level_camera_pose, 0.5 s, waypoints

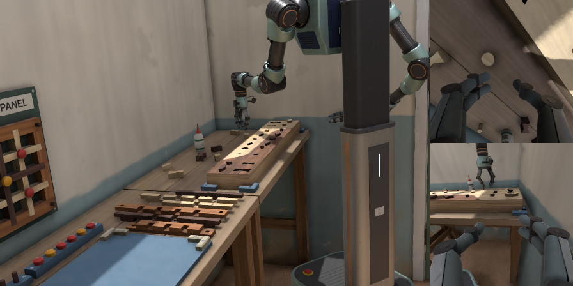R 544 459 2177, -94 21 25, 26 0 97, 58, tips 0 -38 146, 12 37 147, -12 37 147. L 102 453 2201, 0 100 0, 39 0 -92, 38, tips 0 29 146, 12 -26 147, -12 -26 147. Base. Camera 534, -2 23 97, 100 9 0
R636615794406521525526500597058t500500500i500500500m500500500 L526613800500600500539500408038t500500500i500500500m500500500 B500500500

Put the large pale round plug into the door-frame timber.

L529616810500600500539500408038
